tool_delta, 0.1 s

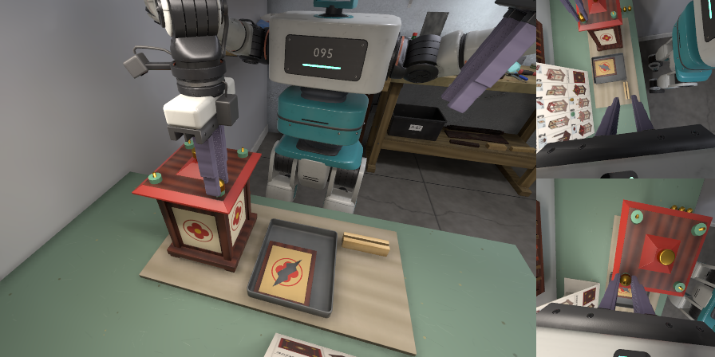R -90 283 344, 0 100 0, 24 0 97, 25. L 297 142 384, -30 95 8, 26 0 97, 28. Base. Camera 552, 0 62 78, 100 -1 0

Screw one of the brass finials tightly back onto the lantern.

R500501500500500532494 L500500500 B500500500
